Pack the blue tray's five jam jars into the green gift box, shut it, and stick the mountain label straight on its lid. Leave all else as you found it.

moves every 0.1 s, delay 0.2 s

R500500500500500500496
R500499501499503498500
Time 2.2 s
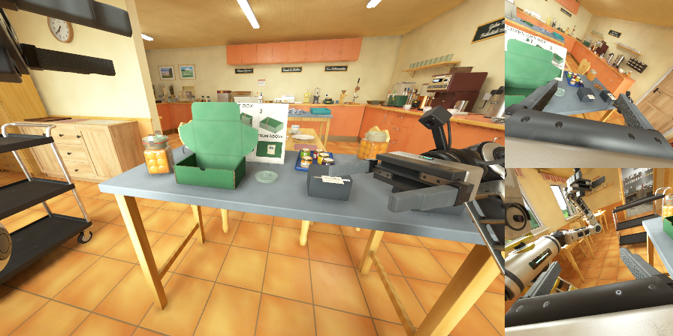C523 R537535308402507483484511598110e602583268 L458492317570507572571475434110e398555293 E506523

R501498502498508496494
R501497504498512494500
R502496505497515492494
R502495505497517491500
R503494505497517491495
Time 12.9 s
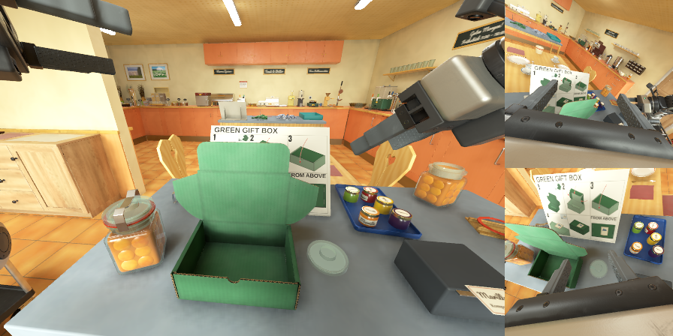C523 R547523316476567570594500533069e614535271 L458492317570507572571475434110e398555293 E506523

hold
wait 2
E495502
E475508
E448517
E430523
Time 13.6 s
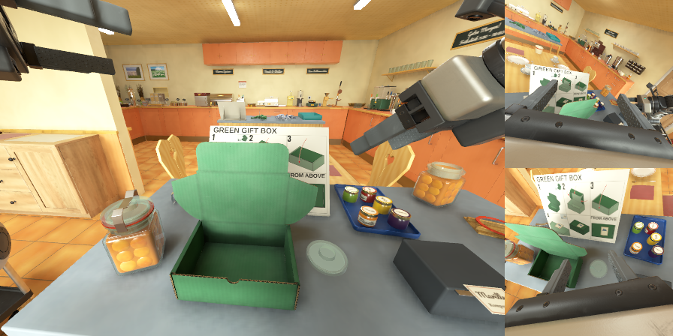C523 R546523317475567570594500534069e613535272 L457492316569507572571475434110e397555292 E505523

E433522
hold
hold
hold
hold
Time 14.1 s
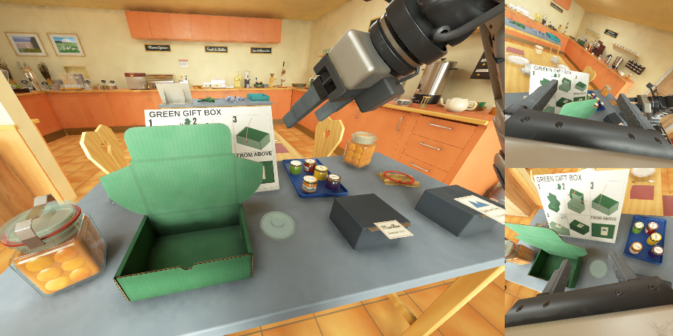C529 R518521326456567560580500560069e596533303 L433489300545507589587475458110e383553259 E489529

hold
hold
hold
R505509509499503500500
R510519520499506500500
R515528529498509499500
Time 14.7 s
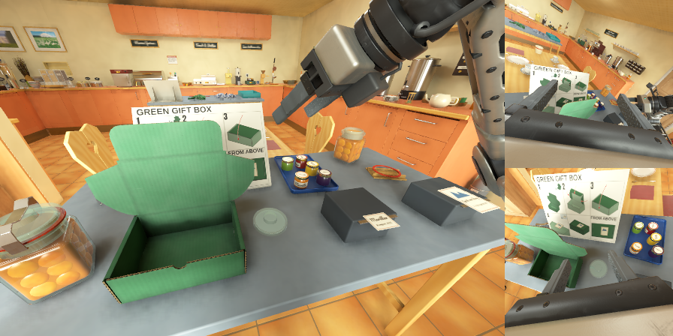C529 R518522328456567559580500560069e596533304 L432489299544507590588475459110e383553258 E488529

R517532533498511499500
R518534534498513499500
R518535534497514499500
R518535534497515499500
R518535534498516499500
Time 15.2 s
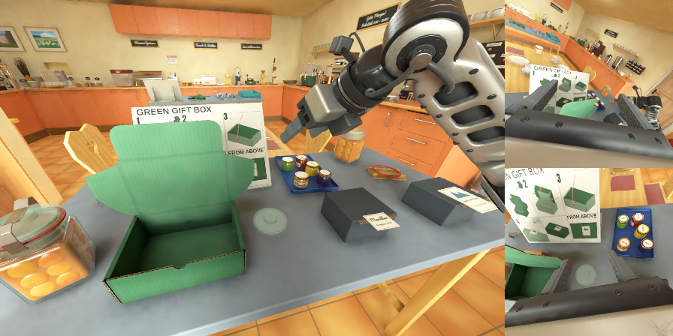C529 R526539345470571564591501542069e601542300 L432489299544507590588475459110e383553258 E488529

R518534533498517499500
R517533532498517500500
R515532531498517500500
R515531530498518499500
R514530528497518499500
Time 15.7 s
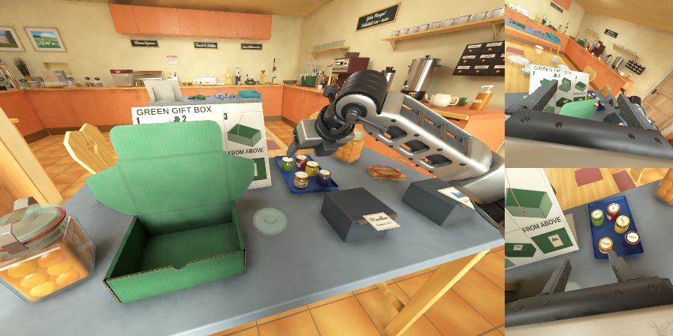C529 R535557363490574567599502513069e600549301 L432489299544507590588475459110e383553258 E488529

R514528525498517499500
R511524520498514499500
R508517515499510500500
R504509508500505500500
R501503503500502500500
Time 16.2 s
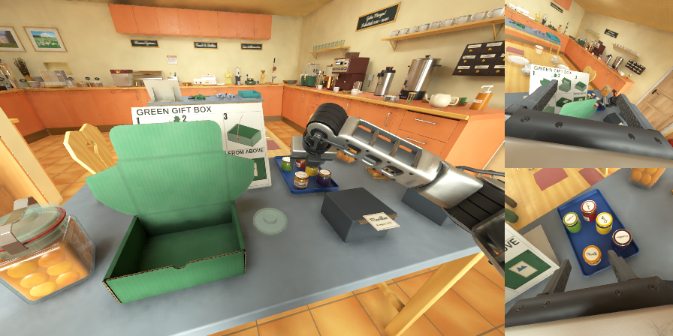C529 R542571375510577564599500485069e594553304 L432489299544507590588475459110e383553258 E488529

hold
R500499500
hold
hold
Re503495499
Re505486499
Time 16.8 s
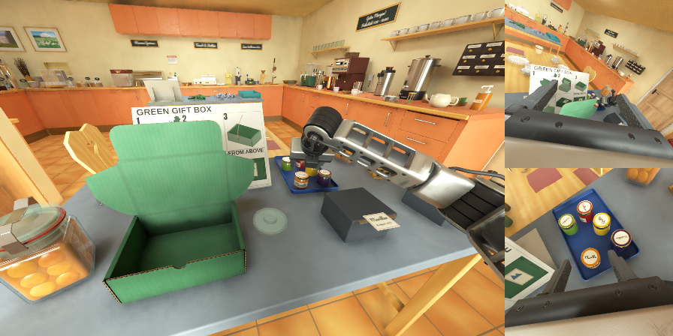C529 R542572376511577563599500483069e594554304 L432489299544507590588475459110e383553258 E488529

Re506480499
Re505480499
Re504479499
Re504479499
Re503480497
